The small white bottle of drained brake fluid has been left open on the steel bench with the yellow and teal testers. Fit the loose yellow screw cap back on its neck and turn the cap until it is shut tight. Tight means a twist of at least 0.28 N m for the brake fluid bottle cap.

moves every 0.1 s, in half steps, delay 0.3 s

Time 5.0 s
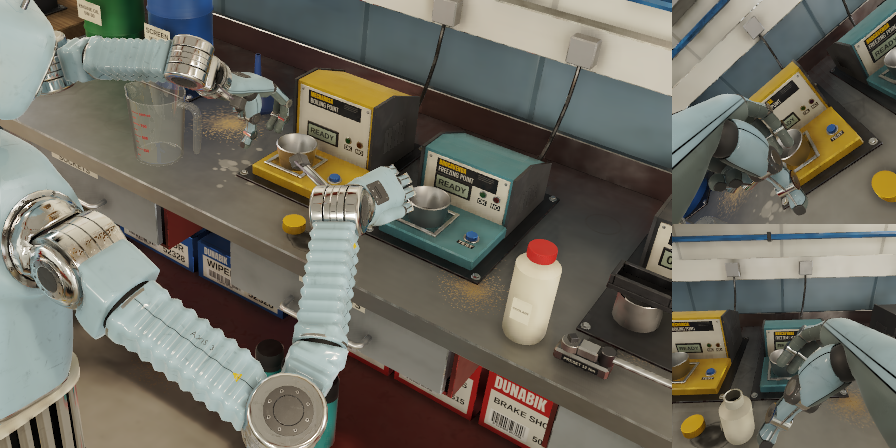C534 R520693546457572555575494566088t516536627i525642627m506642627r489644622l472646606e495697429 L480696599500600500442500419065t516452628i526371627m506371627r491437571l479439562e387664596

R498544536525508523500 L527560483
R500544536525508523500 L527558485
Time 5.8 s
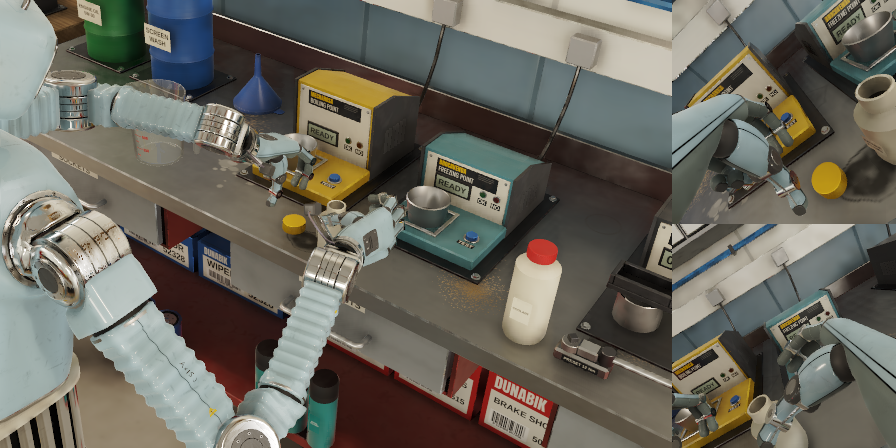C534 R519708561449534579584499555090t516536627i525643627m506642627r489644622l472646606e481722440 L491719593499600500442500419066t516452628i526370627m506370627r491437572l479439563e397676589

R500498500500502500500
hold
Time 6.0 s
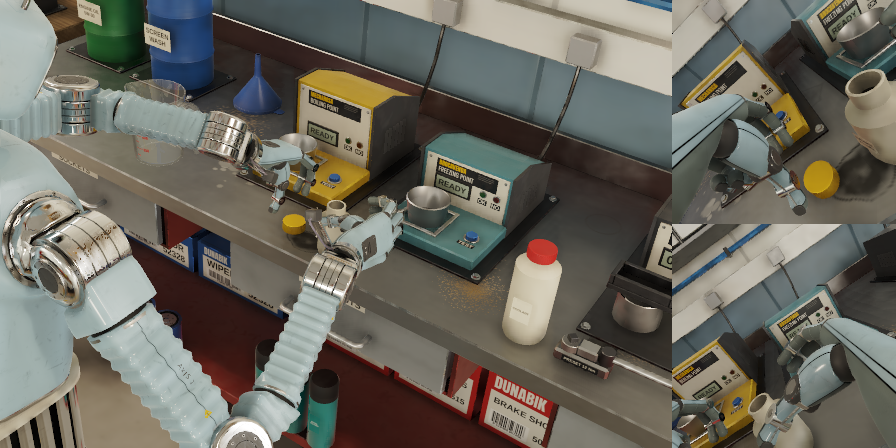C534 R519710562448529580584500554090t516536627i525643627m506642627r489644622l472646606e478725442 L492722592500600500442500419066t516452628i526370627m506370627r491437572l479439563e398678588

hold
hold
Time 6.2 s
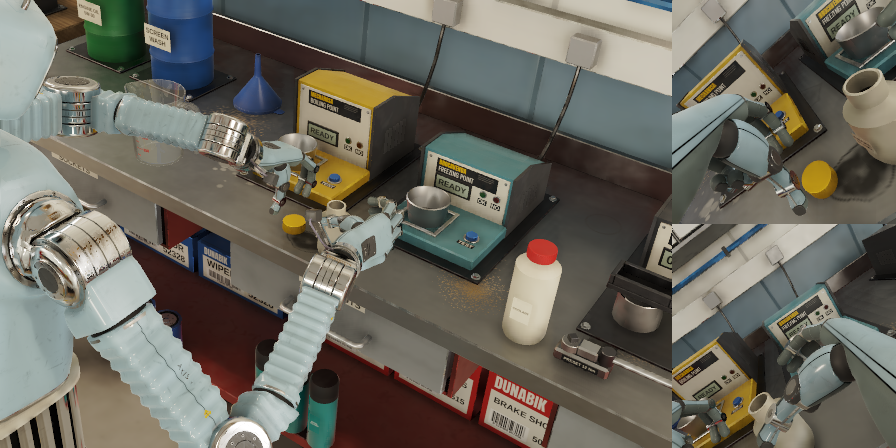C534 R519710562449529581584500554090t516536627i525643627m506642627r489644622l472646606e478725442 L492722592500600500442500419066t516452628i526370627m506370627r491437572l479439563e398678588

hold
R494514508 L502508496
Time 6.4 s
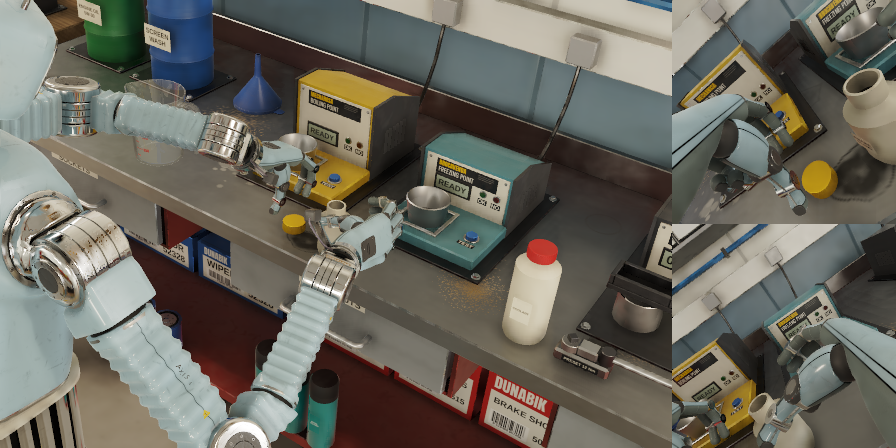C534 R519710562449529581585500553090t516536627i525643627m506642627r489644622l472646606e478725443 L492722592500600500442500419066t516452628i526370627m506370627r491437572l479439563e398678588

R487530519i500499500r500498500l500498500 L506518494
R483540525t500503501i500497501m500499500 L510528493t500497500i500502500m500502500r500500499l501500499
R482546529i500496500m500496500r500496500l500497500 L510532493i500503500m500503500r500499500l501500500
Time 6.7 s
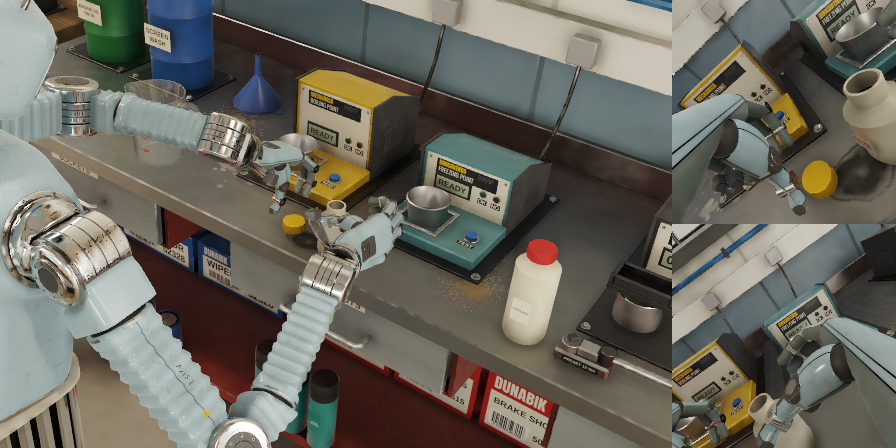C534 R519710563449529581585500553090t516536627i525643627m506642627r489644622l472646606e478725443 L492722592500600500442500419066t516452628i526370627m506370627r491437572l479439563e398678588

R480544533t500505501i500496501m500498500 L506532494t500495500i500504500m500504500r500500498l501500499e506512492
R478538533t500503500i500497500m500496500r500496500l500497500 L504530496t500497500i500503500r499500500l501500500e502510494
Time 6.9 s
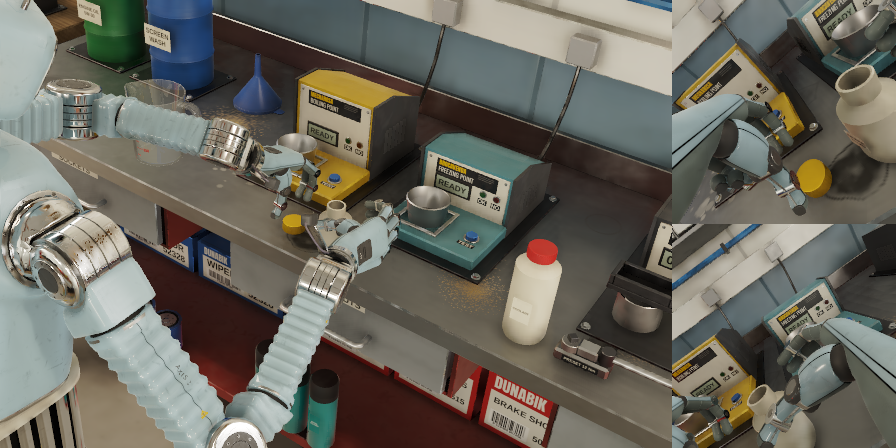C534 R517714565449529581585500553090t516536627i525642627m506642627r489643622l473644606e476727444 L493724591500600500442500419066t516452628i526370627m506370627r491437572l479439563e399679587

R480528529500500500500m500499500 L500526498t500495500i500503500m500503500r500500499l500500499e500512496
R483518523t500507501i500494500m500496500 L498520498t499500500i500501500m501501500r500500501l500500501
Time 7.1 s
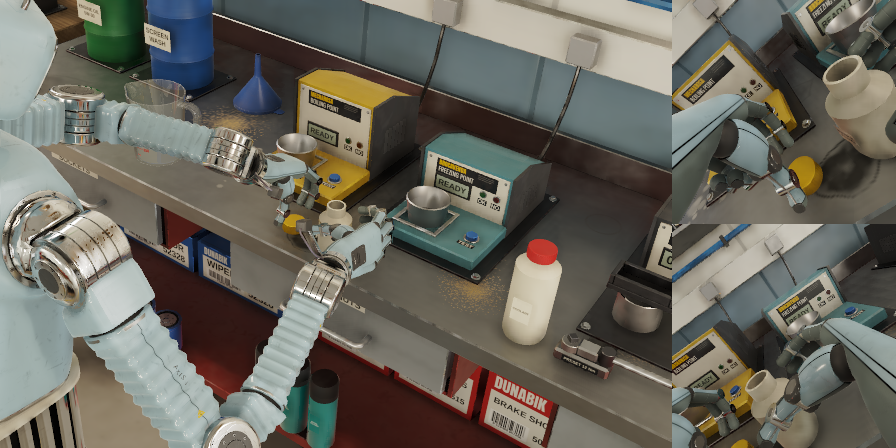C534 R515719569449529581585500553085t516538628i525639628m506640627r489641622l473643606e474729447 L494728590500600500442500419062t517450628i526372627m506372627r491437571l480439563e400681586

R491508513t500502500i500499500m500499500 L500508500
Rt500507500i500495500m500496500
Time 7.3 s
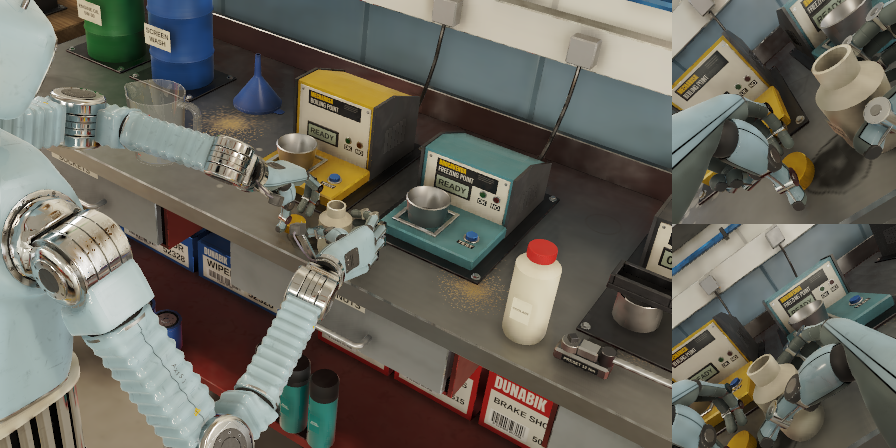C534 R513723572449529581585500553081t516540628i525637628m506639627r489638622l473641606e471731450 L494731590500600500442500419058t517448628i526374627m506374627r491437571l480439562e400682585

Rt500497499i500503499m501500500 Ll501500500
Rt500504500i500496500m500495500r500495500l500495500 Lt500495500i500505500m500505500
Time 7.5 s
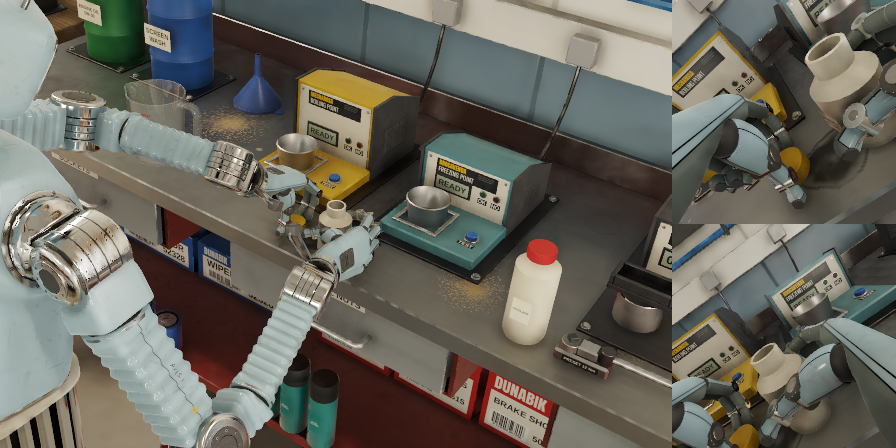C534 R511725575449529581584500553074t516544628i525634628m506637627r489638622l473640606e470733453 L494733590500600500442500419056t516447628i526375627m507375627r491437572l479439563e400684585

Rt500505500i500495500m500495500
Rt500505500i500495500r500495500l500496500 Li500505500m500505500
Rt500505500i500495500m500495500r500495500l500496500 Lt500496499i500505500m500505500
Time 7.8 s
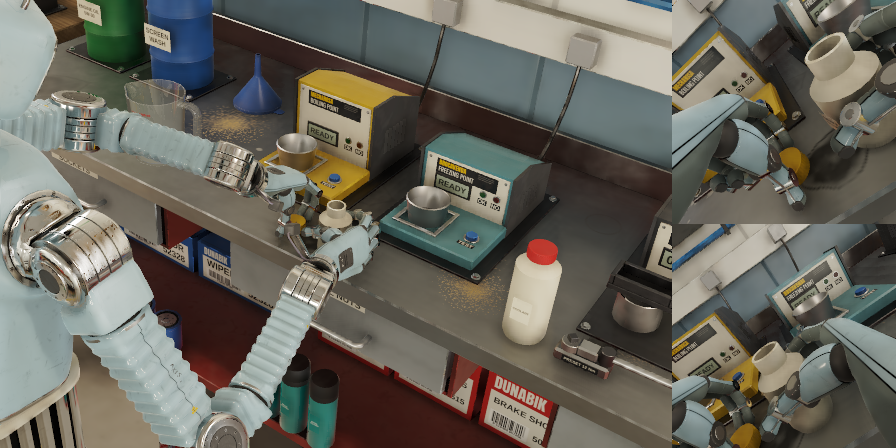C534 R511725575449529581585500553072t516546628i525633628m507635627r489638622l473640606e470733453 L494733590500600500442500419057t516448628i526375627m507375627r491437572l479439563e400684585

Rt500498500i500495500m500495500r500495500l500496500 Lt500496499i500505500m500505500
Ri500495500m500501500r500500501l500496500 Lt500496499i500505500m500505500
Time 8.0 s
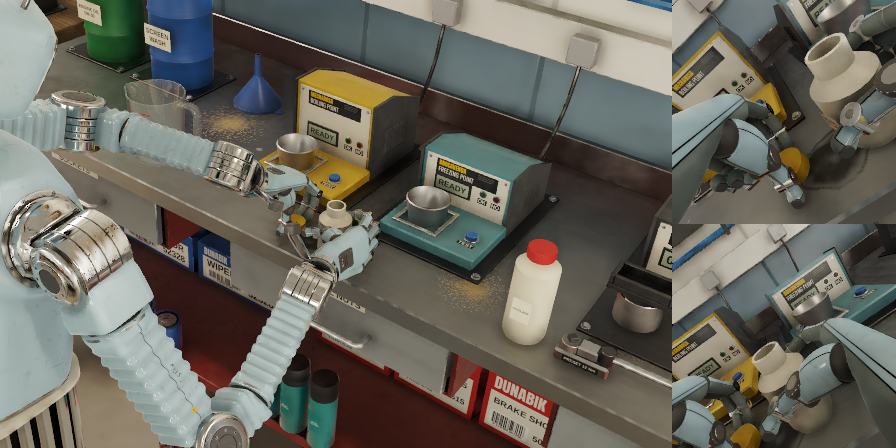C534 R511725575449529581585500553068t516547628i525631628m507632627r489634622l473636607e470733453 L494733590500600500442500419050t516444628i526378627m507378627r491437572l479439563e400684585

Rt500504500i500499500m500499500r500499500l500494500 Lt500499500i500501500m499500500
Rt500513500i500497500m500498500 Lt500494500i499504500m499504499r500500498l501500498
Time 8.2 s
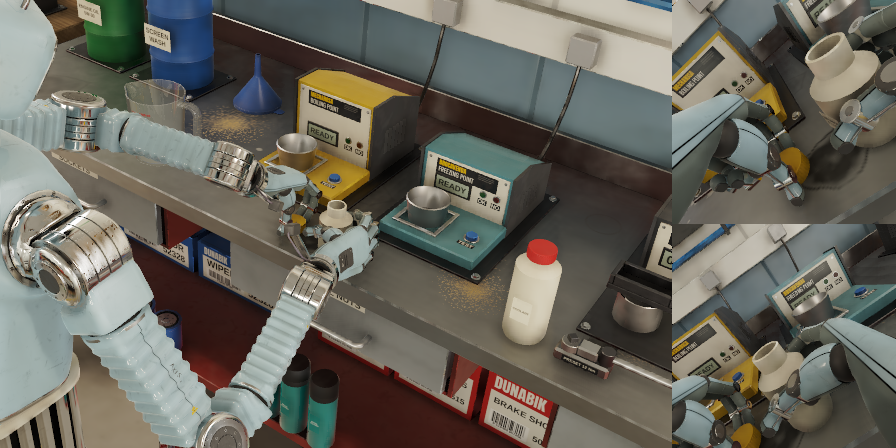C534 R511725575449529581585500553062t516550628i525628627m507630627r489631622l473633607e470733453 L494733590500600500442500419044t516442627i526382627m507382627r491437572l479439563e400684585

Rt501520500i499492500m500494500r500498500 Lt501488499i499508499m500508498r500501496l501500496
Rt500518500i499489500m500493500r500497500 Lt501482498i499511499m500511498
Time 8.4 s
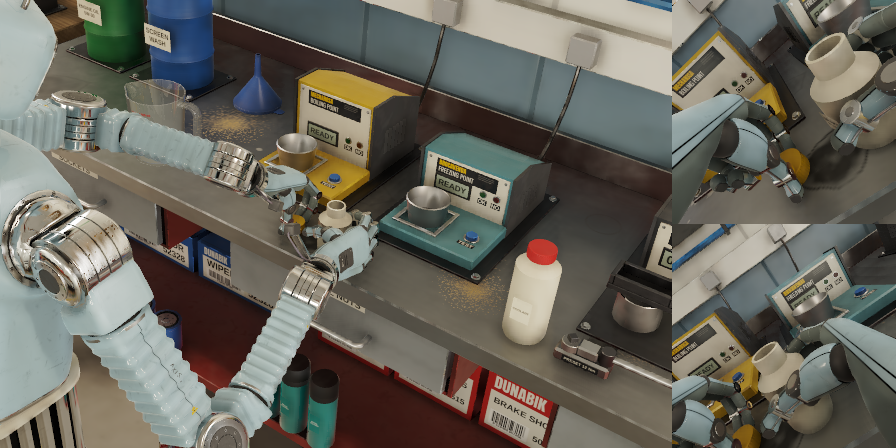C534 R511725575449529581585500553064t516547628i525626627m507629627r489631623l473631607e470733453 L494733590500600500442500419040t516440627i526383627m507383627r491437572l479439563e400684585

Rt500516499i499486499m500491499r500496500l500498500 Li499511498r499500496l501500496
Rm500490499r500495500l500499500 Lt501483497i499512498m500512497r499500496l501500497
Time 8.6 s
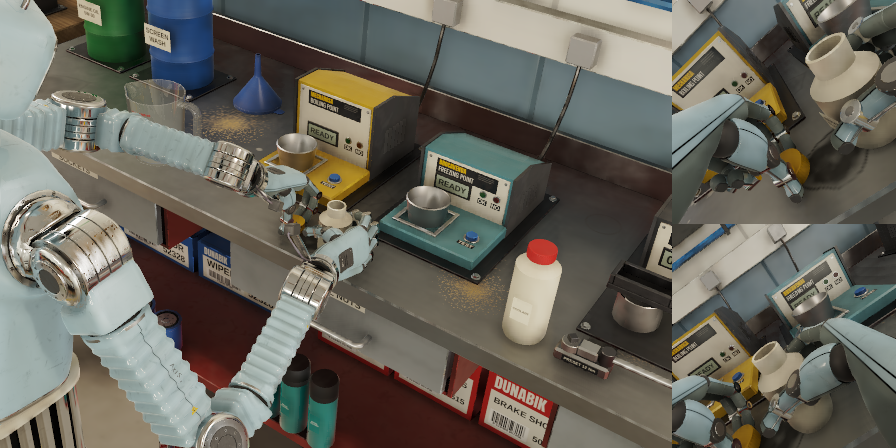C534 R511725575449529581585500553060t516551628i525627628m507629627r489631622l473627606e470733453 L494733590500600500442500419040t516440627i526383627m506383627r491437571l480439563e400684585

Rl500499500 Lr500500496l501500497
Rl500499500 Lr500500496l500500497
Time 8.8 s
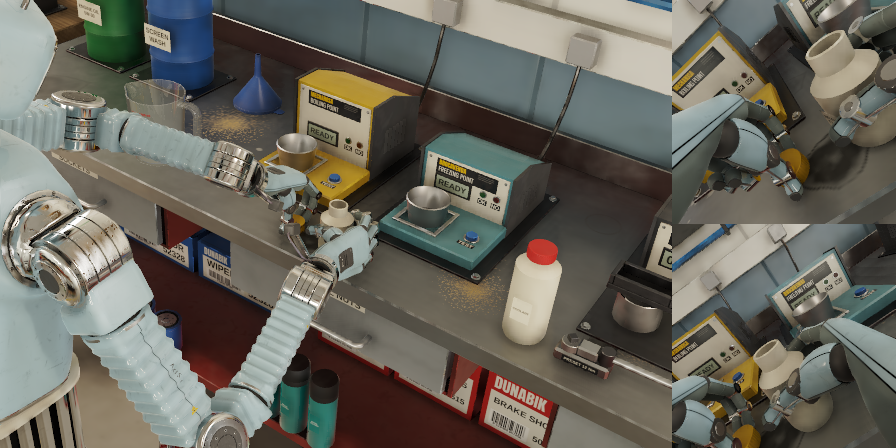C534 R511725575449529581585500553055t517557629i525627628m507630628r489631622l473627606e470733453 L494733590500600500442500419037t516437627i526384627m507384627r491438568l480439560e400684585

Lt501484498r500500496l500500497
L500496500
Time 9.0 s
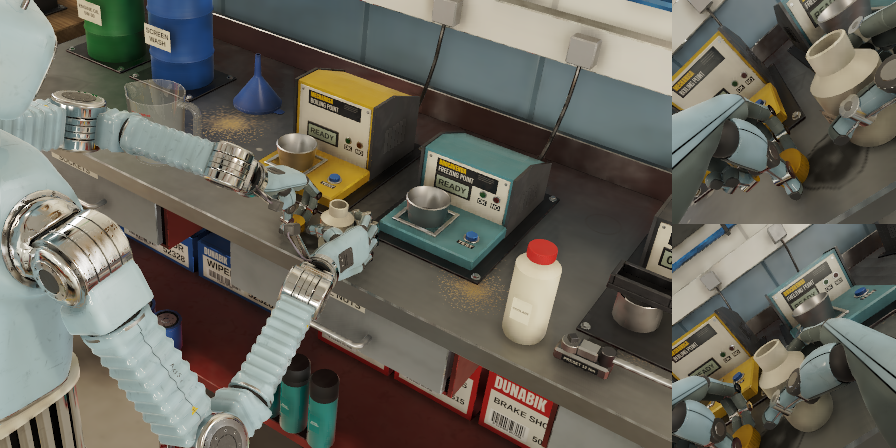C534 R511725575449529581585500553054t517557629i525627628m507629627r489631622l472626606e470733453 L494733590500600500442500419036t516437627i526384627m507384627r491438566l479439558e400684585

L500470500500492500500r499499497l500499497
R500502500 L502438498500482500500
